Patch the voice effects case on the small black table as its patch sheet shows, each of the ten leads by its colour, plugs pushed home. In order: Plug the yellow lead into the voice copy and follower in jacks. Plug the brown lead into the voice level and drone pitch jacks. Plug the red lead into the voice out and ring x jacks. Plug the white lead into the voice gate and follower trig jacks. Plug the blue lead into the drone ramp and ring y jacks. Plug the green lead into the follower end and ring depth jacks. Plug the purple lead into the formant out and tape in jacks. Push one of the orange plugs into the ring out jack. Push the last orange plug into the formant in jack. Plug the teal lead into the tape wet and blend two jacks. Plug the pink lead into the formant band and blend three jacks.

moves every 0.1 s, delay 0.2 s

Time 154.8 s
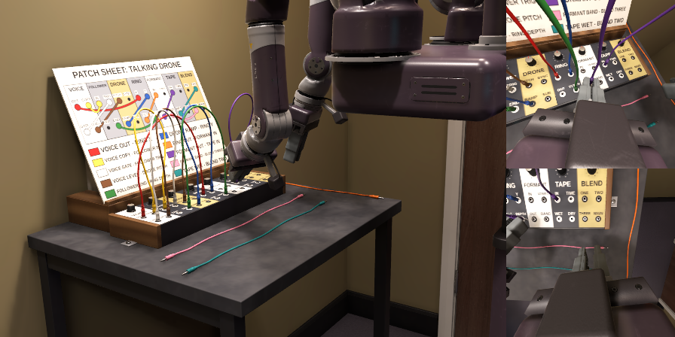C514 R521579588472595513544501590015e549456571 L486582571465561571590500544006e509479525

hold
hold
hold
hold
hold
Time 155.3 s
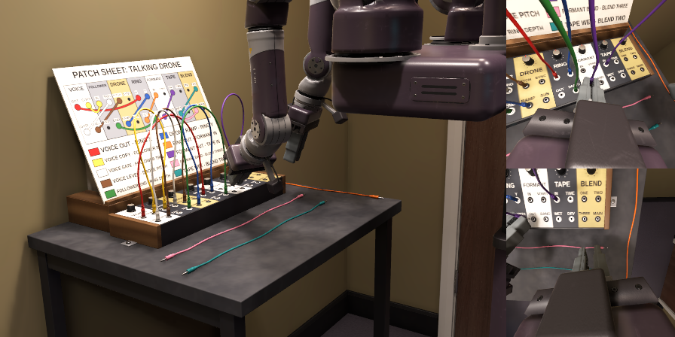C514 R521579588473595513544500590015e549456571 L486583571465561571590500544006e509480525

hold
hold
L500499498
hold
hold
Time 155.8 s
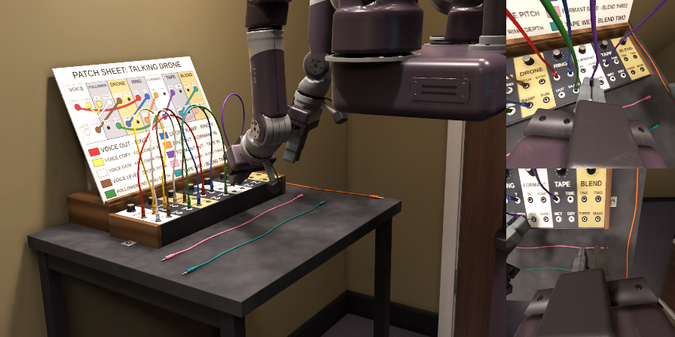C514 R521579588473595513544500590015e549456571 L486583571465561571590500544006e509480525

hold
L500502499
L501505499
L501505499
L501504499
hold
